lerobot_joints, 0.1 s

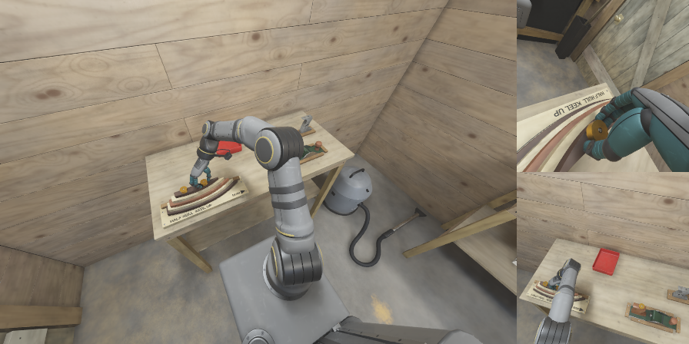R joints 18 39 33 86 17 68 -108, 471 141 990, 1 0 -100, -35 94 0, 29, tips 12 18 105, 18 60 105, 4 60 105. Torso joints 587. Base. Camera 8 125 1554, 57 -28 -77, -44 -90 0
{"j1.pos": 18.4, "j2.pos": 38.8, "j3.pos": 33.5, "j4.pos": 85.7, "j5.pos": 17.3, "j6.pos": 68.3, "j7.pos": -108.1, "grip.pos": 36, "thumb_x.pos": 12.4, "thumb_y.pos": 18.0, "thumb_z.pos": 104.6, "index_x.pos": 17.8, "index_y.pos": 59.8, "index_z.pos": 105.1, "middle_x.pos": 3.7, "middle_y.pos": 59.8, "middle_z.pos": 104.8, "t1.pos": 586.6, "forward.pos": 0.0, "left.pos": 0.0, "turn_left.pos": 0.0}

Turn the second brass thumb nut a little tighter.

{"j1.pos": 18.3, "j2.pos": 38.9, "j3.pos": 33.5, "j4.pos": 85.8, "j5.pos": 17.3, "j6.pos": 68.2, "j7.pos": -108.1, "grip.pos": 14, "thumb_x.pos": 12.4, "thumb_y.pos": 23.0, "thumb_z.pos": 104.6, "index_x.pos": 17.8, "index_y.pos": 55.8, "index_z.pos": 105.1, "middle_x.pos": 3.7, "middle_y.pos": 55.8, "middle_z.pos": 104.9, "t1.pos": 586.5, "forward.pos": 0.1, "left.pos": -0.1, "turn_left.pos": 0.0}
